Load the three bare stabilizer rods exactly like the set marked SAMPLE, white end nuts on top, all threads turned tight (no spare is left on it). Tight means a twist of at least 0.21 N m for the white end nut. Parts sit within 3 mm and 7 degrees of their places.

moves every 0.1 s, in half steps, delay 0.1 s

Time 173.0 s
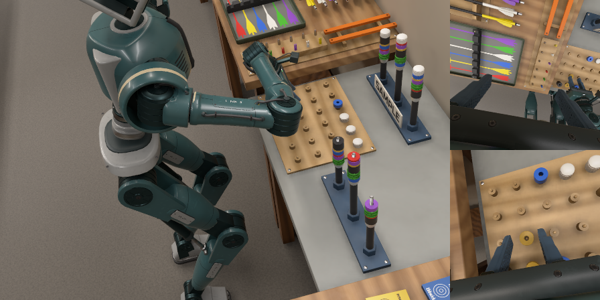C545 R505804593547588510521500402044e495747515 L504719670500600500521500402110e431682681

R498536500
R500520500
R500510500
hold
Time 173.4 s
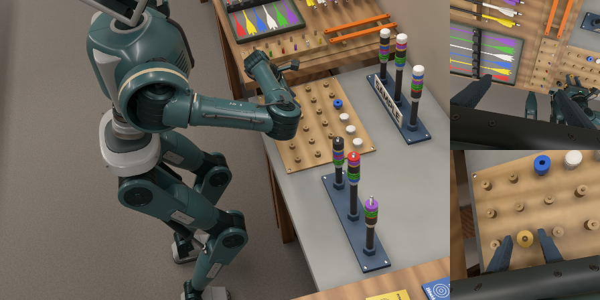C545 R505810594547588510521500402044e493751515 L504719670500600500521500402110e431682681

R500500500
R500498500500500500473
hold
hold
R500500500
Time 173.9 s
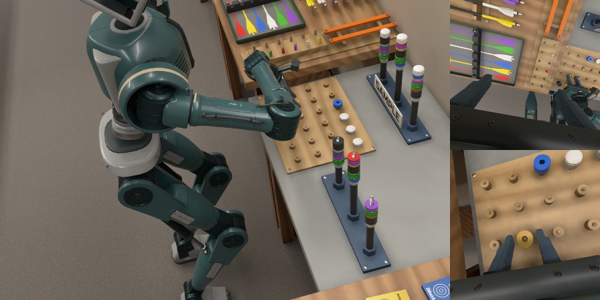C545 R505810594547588510521500402034e493751515 L504719670500600500521500402110e431682681

hold
hold
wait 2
R500486500
R500470498
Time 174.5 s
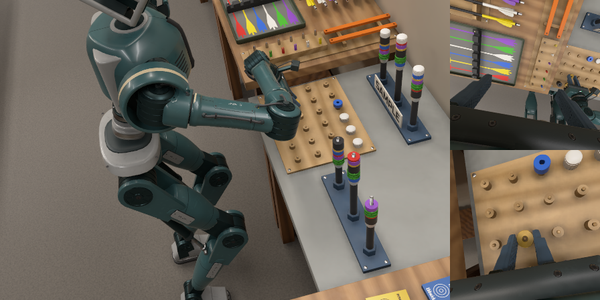C545 R505810594547588510521500402028e493751515 L504719670500600500521500402110e431682681

R502454487
R503448471
R507450440e505464438
R510456411e497462407
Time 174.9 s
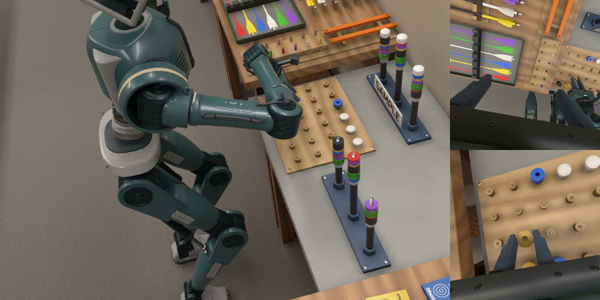C545 R506802591547588510521500402028e495747511 L504719670500600500521500402110e431682681

R512458390
R511456384
R512454380
R512454380498500498500
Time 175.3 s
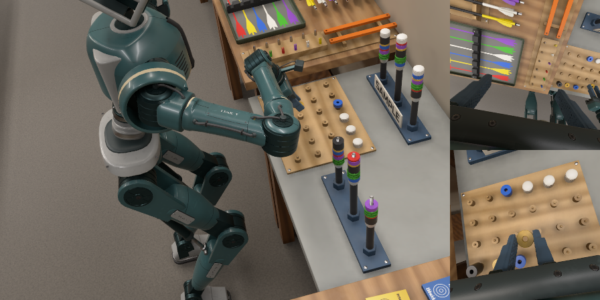C545 R508792569547588511521501402028e491739488 L504719670500600500521500402110e431682681

R511454378e426460380
R512454380e414458388
R512454382e401466399
R512454382e389478407
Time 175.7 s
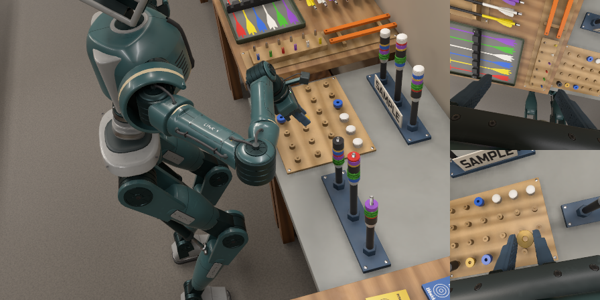C545 R510782542547588510521500402028e476731462 L504719670500600500521500402110e431682681

R514452379e385480420
R512456380
R512454380
R512454382498500498500
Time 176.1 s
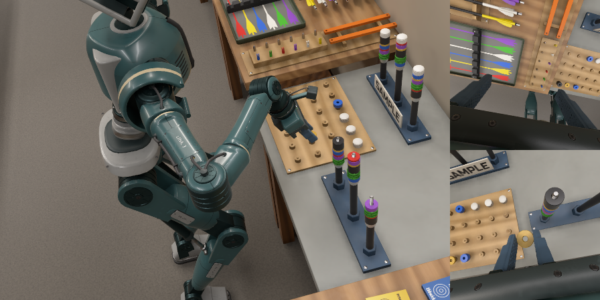C545 R512772516547588511521501402028e451726445 L504719670500600500521500402110e431682681

R514454381
R516454381
R524460381
R537468383e479504496
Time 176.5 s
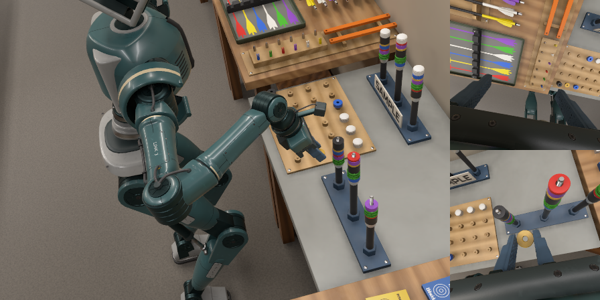C545 R515763494547588511521500402028e431725439 L504719670500600500521500402110e431682681

R558478389e510504500
R572488399e535500503
R579498414
R574504431
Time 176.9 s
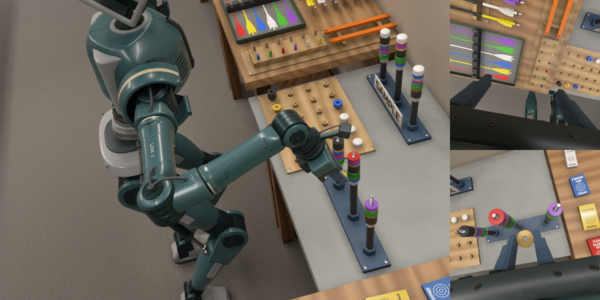C545 R527756466546588511522501402028e431726439 L504719670500600500521500402110e431682681

R556504453
R535502471
R518502486
hold
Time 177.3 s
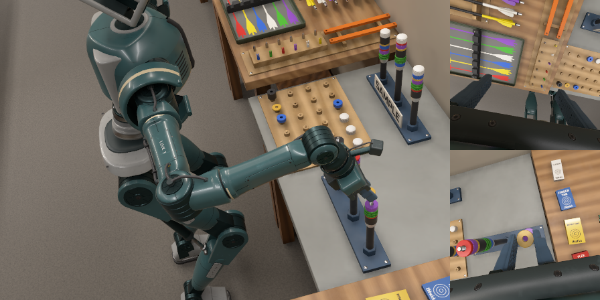C545 R538757455547588511521500402028e440725441 L504719670500600500521500402110e431682681

hold
R500500502
hold
R500506502
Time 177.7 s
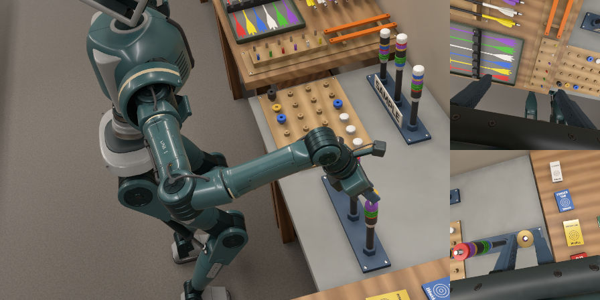C545 R539757454547588510521500402028e440725441 L504719670500600500521500402110e431682681

R500510502
R500514500
R500516500
R500526500
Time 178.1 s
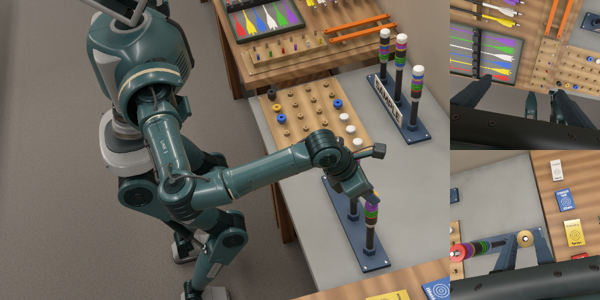C545 R539759455547588510521500402028e440725441 L504719670500600500521500402110e431682681

R500534500
R500526500
R500512500500500500516
R498504500
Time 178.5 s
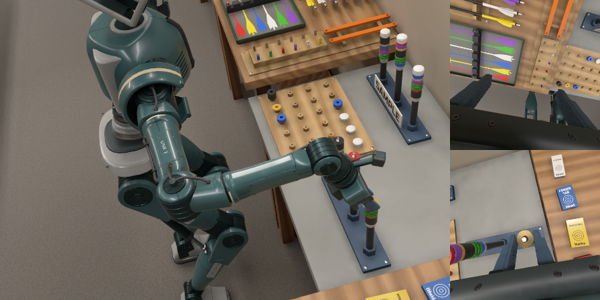C545 R539765455547588510521500402029e439726441 L504719670500600500521500402110e431682681

hold
hold
hold
hold
R487496496
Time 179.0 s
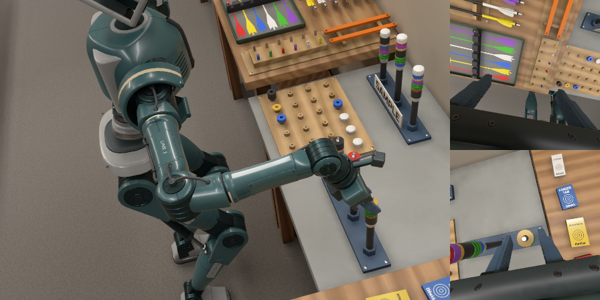C545 R539765455547588510521500402044e439726441 L504719670500600500521500402110e431682681

R469494496
R449494508
R436498526
R443512562
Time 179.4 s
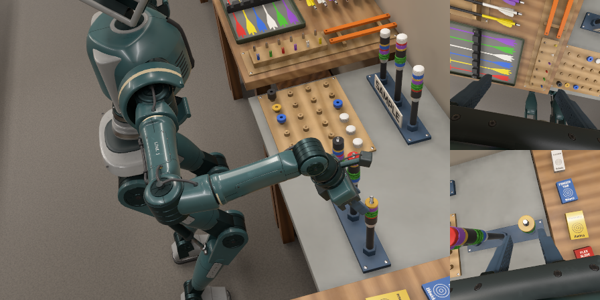C545 R531764456547588510521500402044e433725440 L504719670500600500521500402110e431682681

R457526596e481502495
R465534615e502504498
R466536620e516504501
R464538623
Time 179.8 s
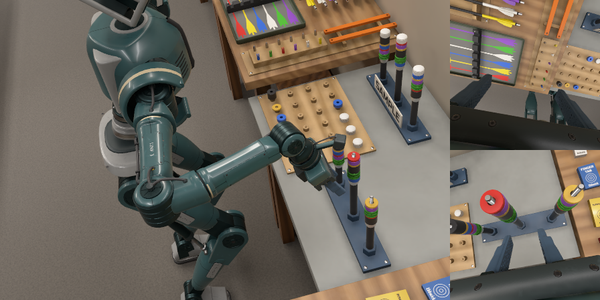C545 R522770476547588510521499402044e427726439 L504719670500600500521500402110e431682681

R465538625
R467536624502500502500
R466536622
R464538623
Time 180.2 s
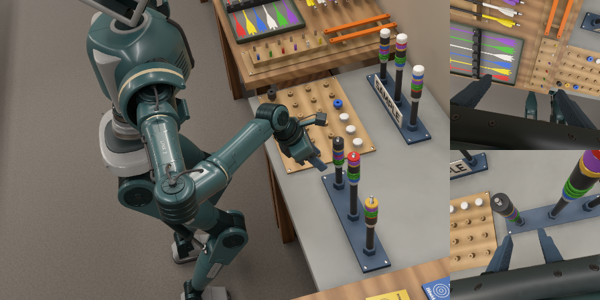C545 R514778503547588510521500402044e437726440 L504719670500600500521500402110e431682681

R466538620e605514541
R466536622
R466534622
R462538623
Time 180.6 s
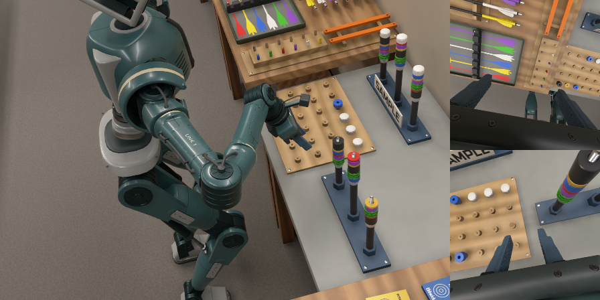C545 R507786530547588510521499402044e460730449 L504719670500600501521500402110e431682681

R464536623502500502500e609536612
R466536622e595538626
R466534620e578542634
R467534614e558542632
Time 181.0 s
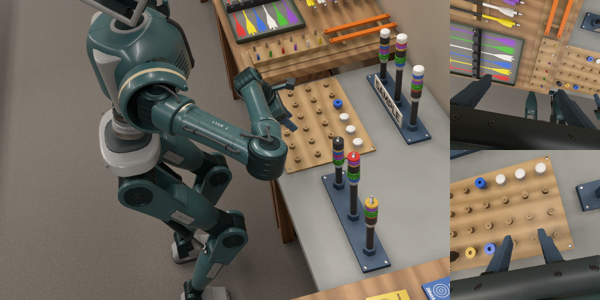C545 R499794556547588510521500402044e484738473 L504719670500600501521500402110e431682681

R472528601
R479520571
R486514543
R494506520
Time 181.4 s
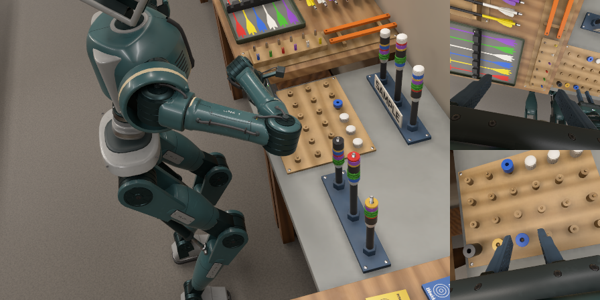C545 R494799575547588510521500402044e493746498 L504719670500600500521500402110e431682681

hold
R500500500
R500500500
R500502500
R500510500
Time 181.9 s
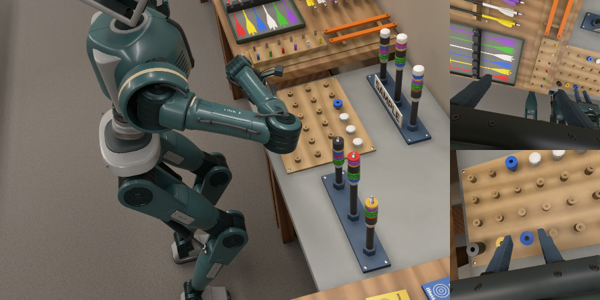C545 R494800577547588510521500402044e493747500 L504719670500600500521500402110e431682681

R500522500
R500536502
R498544502
R498536500
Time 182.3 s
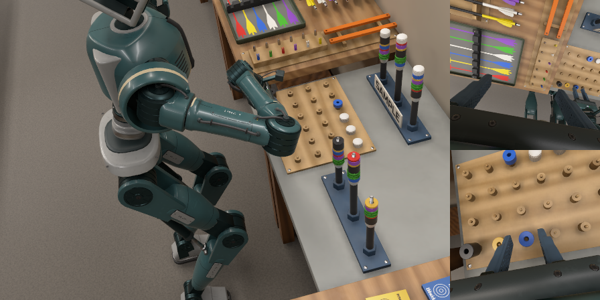C545 R494804577547588510521500402044e492749500 L504719670500600500521500402110e431682681

R500520500
R500510500
hold
hold
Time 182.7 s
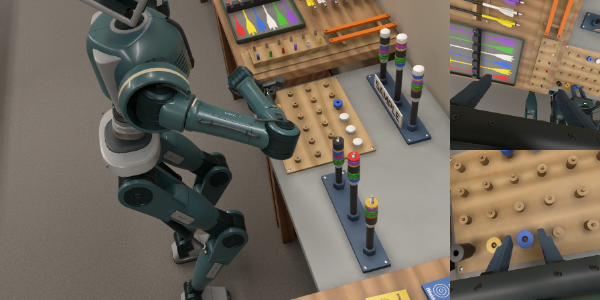C545 R493810577547588510522500402044e491752501 L504719670500600500521500402110e431682681

R500498500500500502473
hold
hold
hold
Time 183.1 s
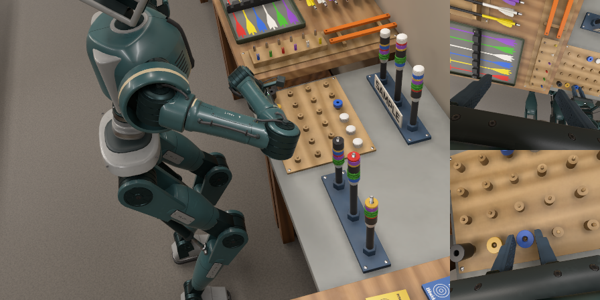C545 R493810577546588510522500402029e491752500 L504719670500600500521500402110e431682681

hold
hold
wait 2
R500486500
R502470498e506480501
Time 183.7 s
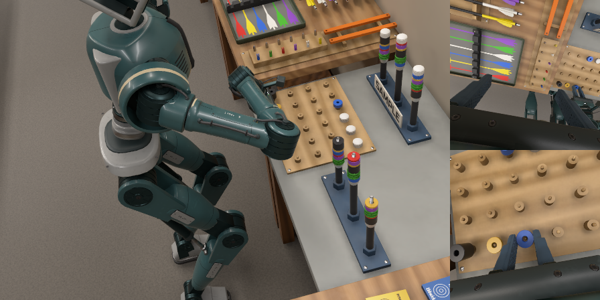C545 R493809577546588510522500402028e491752500 L504719670500600500521500402110e431682681

R504456487e506470491
R507448472
R516448444
R525454416500500498500
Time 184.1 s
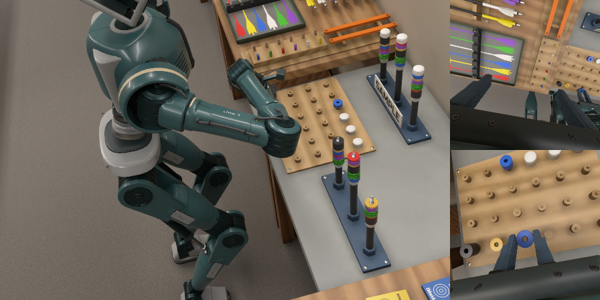C545 R494801574546588511522500402028e492747497 L504719670500600500521500402110e431682681

R529456395
R532454388e439446373
R533452386
R531452386
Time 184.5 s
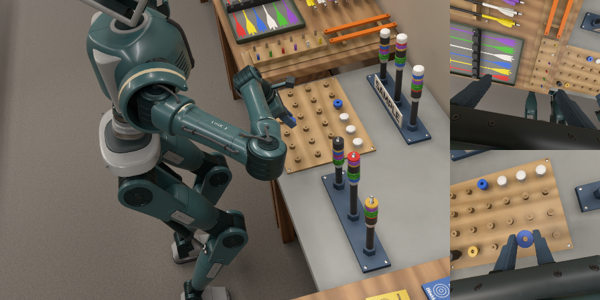C545 R501789550547588511522501402028e483737473 L504719670500600500521500402110e431682681

R531452386
R533452386498500498500
R533450386
R533450386
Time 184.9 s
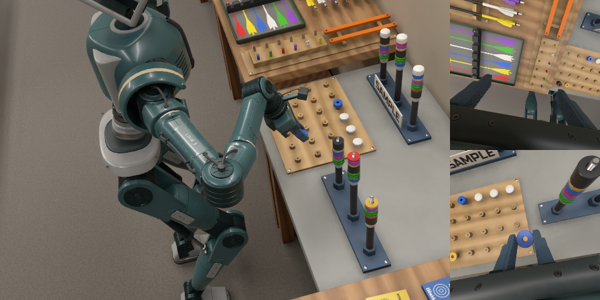C545 R508779525547588511522500402028e461729450 L504719670500600500521500402110e431682681

R533452386
R531452386
R531452386
R533452386
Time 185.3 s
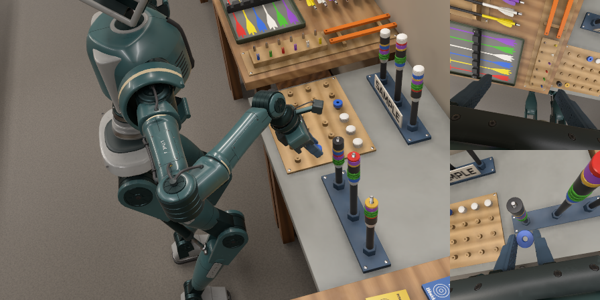C545 R514770504547588511522501402028e439726441 L504719670500600500521500402110e431682681

R536452387
R540456387e481504495
R550464389e504504499
R560474395e523500502
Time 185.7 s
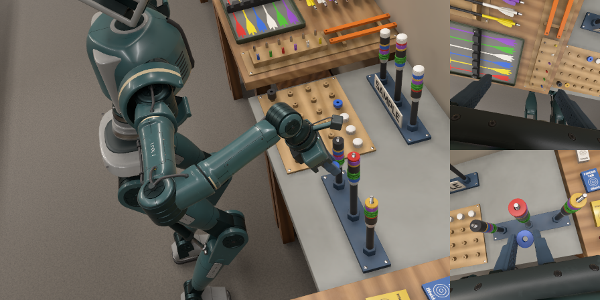C545 R523758476546588511522501402028e430726439 L504719670500600500521500402110e431682681

R566488410e538498507
R567498426498502498500
R553502449
R533502469
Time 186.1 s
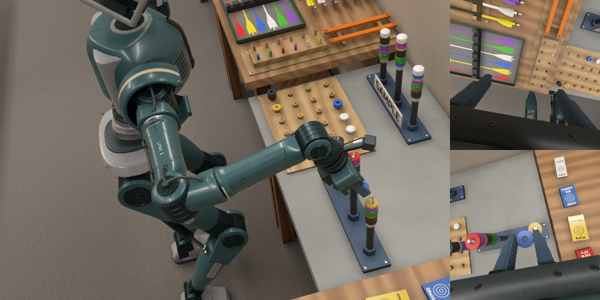C545 R536756457547588511521501402028e437725440 L504719670500600500521500402110e431682681

R516502487
hold
hold
hold
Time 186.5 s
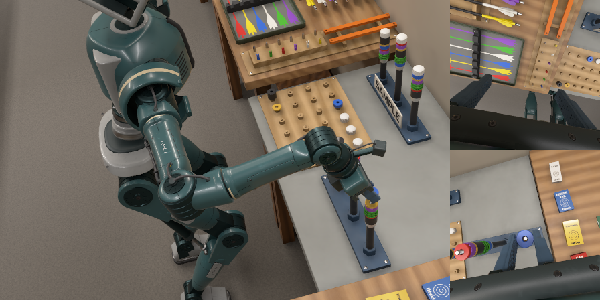C545 R539756454547588510521500402028e441725441 L504719670500600500521500402110e431682681

R500504502
R500510502
R500514502
R500516500
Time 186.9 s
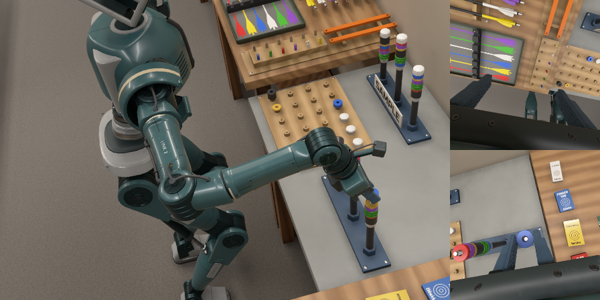C545 R539758455547588510521500402028e441725441 L504719670500600500521500402110e431682681

R500522500
R500526500
R498520500
R500510500500500500516
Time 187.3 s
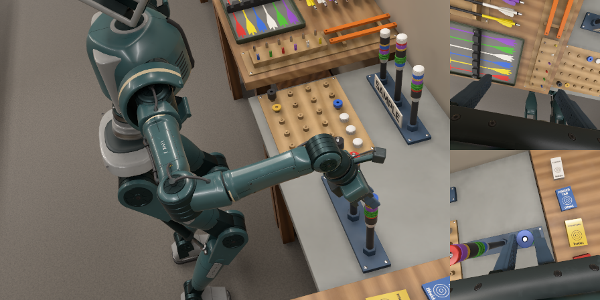C545 R539763455547588510521500402028e440726441 L504719670500600500521500402110e431682681

hold
hold
hold
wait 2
R494486499
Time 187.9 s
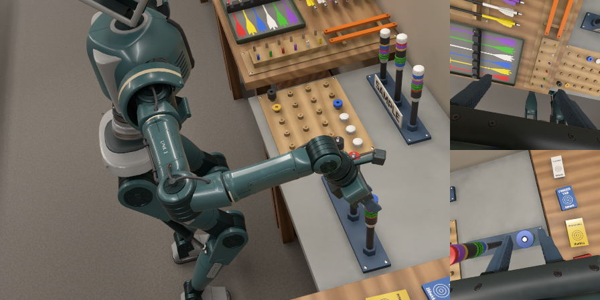C545 R539763455547588510521500402044e440726441 L504719670500600500521500402110e431682681

R487468498
R478444502
R474432513500498500500
R483442542497490505500
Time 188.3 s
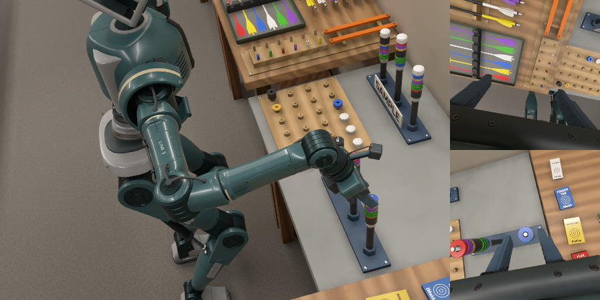C545 R537757455547588510521500402044e438725441 L504719670500600500521500402110e431682681

R498462576493480507500
R512482608490470510500
R517498623488462510500e573488529
R516520627486458513500e573486533
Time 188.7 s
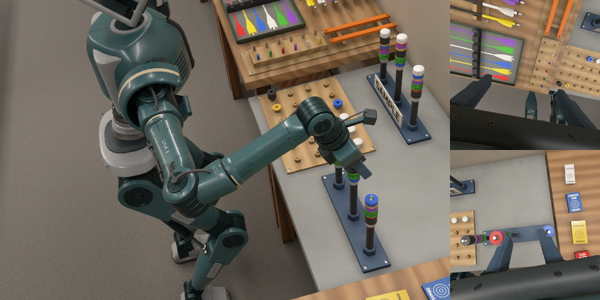C545 R536747470542590512534497406044e445724443 L504719670500600500521500402110e431682681

R515542623486458513500
R515564613488458512500
R513580603488458512500
R510588598486458513500
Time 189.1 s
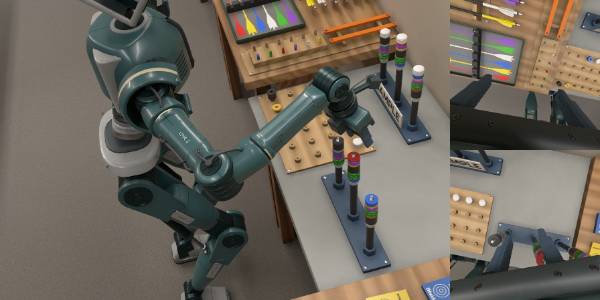C545 R539753493530594513559492420044e461723451 L504719670500600500521500402110e431682681

R510590596486460513500
R512590595488460512500
R512590595488458512500
R512590593488458510500
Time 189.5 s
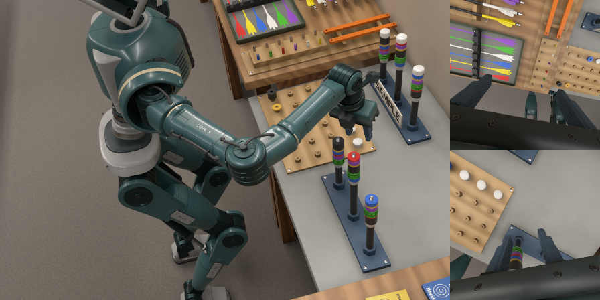C545 R542775517515598511584493446044e476727463 L504719670500600500521500402110e431682681

R514588593488460510500e560526590
R512584585488462510500e550524590
R510572573490466510500
R506554554493476507500
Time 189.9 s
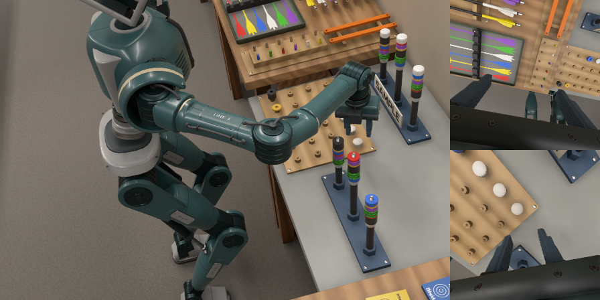C545 R545794537504600504597497474044e489733482 L504719670500600501521500402110e431682681

R504532532496486503500
R502514512
R501504504
R500500500500500500500
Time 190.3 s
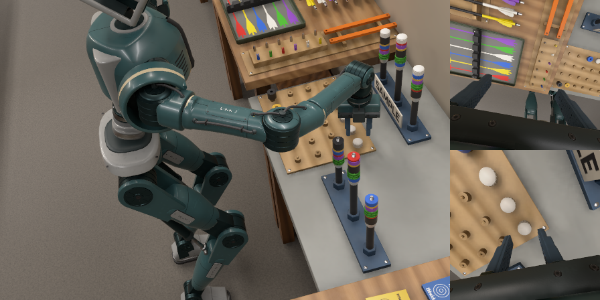C545 R546802545500600500599500487044e493736492 L504719670500600500521500402110e431682681

hold
R500502500
R500512500
R498524500
R498538500
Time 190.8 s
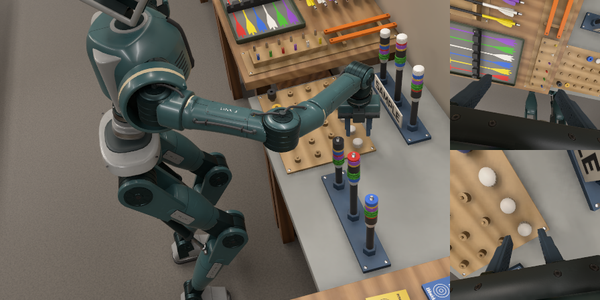C545 R546803545500600500599500487044e493737492 L504719670500600500521500402110e431682681

R500546500
R500538500
R500522500
R500510500
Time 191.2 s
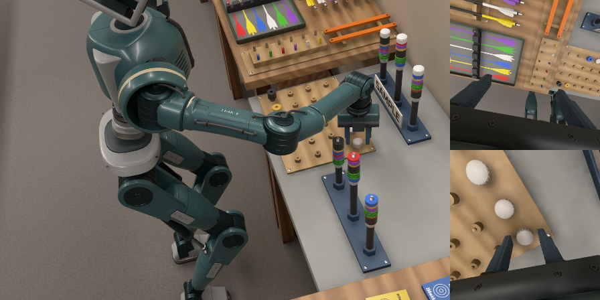C545 R545812545500600500599500487044e493741494 L504719670500600500521500402110e431682681

hold
hold
R500500500500500500471
hold
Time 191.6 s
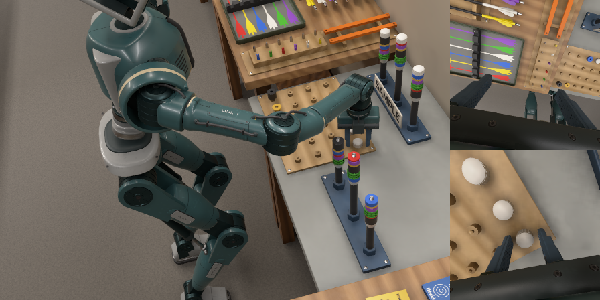C545 R545813545500600500599500487043e493742494 L504719670500600500521500402110e431682681

hold
hold
hold
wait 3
R500486500500498500500
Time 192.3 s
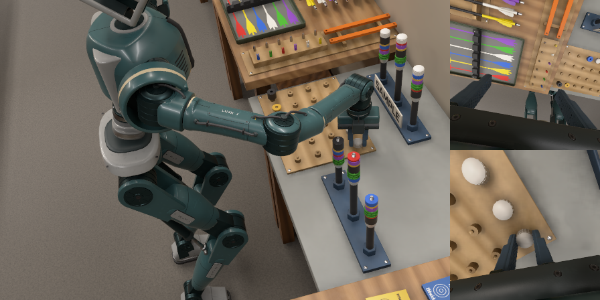C545 R545813545500600500599500487026e493742494 L504719670500600500521500402110e431682681

R500466500500494500500
R501438494500486500500
R499418482500478500500
R497410454500470500500
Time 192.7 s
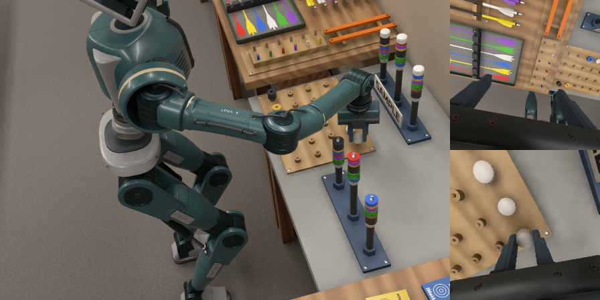C545 R545806544500600500600500493026e493738492 L504719670500600500521500402110e431682681

R498410425500466500500
R497410411500464500500
R497410409500464500500
R497410409498464500500
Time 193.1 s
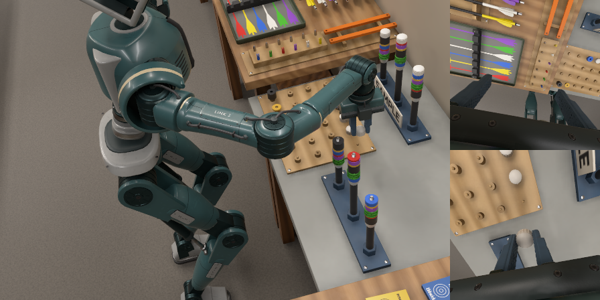C545 R545786530500600500599500517026e489729480 L504719670500600500521500402110e431682681

R497408409498464500500
R497408407498464500500
R498410405500464500500
R498416403500462500500
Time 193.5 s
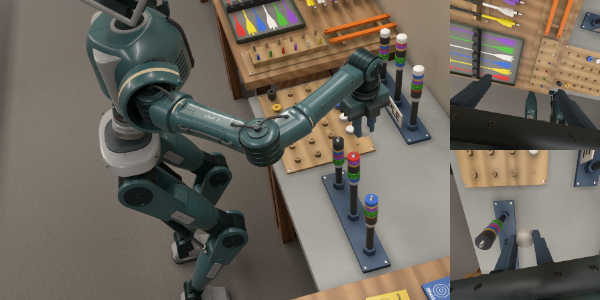C545 R544766511500600500590500543026e482722470 L504719670500600500521500402110e431682681

R497424401498462500500
R498440391498464500500
R498462380498464500500
R497486374498464500500
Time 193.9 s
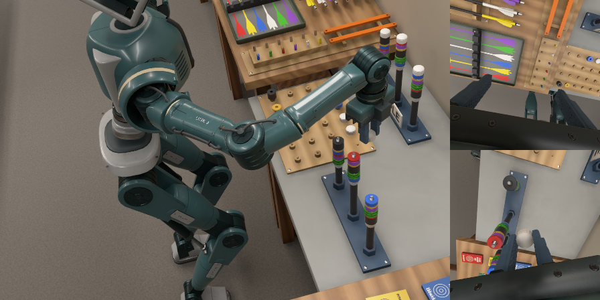C545 R543750489500600500575500566026e476717463 L504719670500600500521500402110e431682681

R497506374498464498500
R497526387500466498500
R496538405500470500500
R498536435498478500500
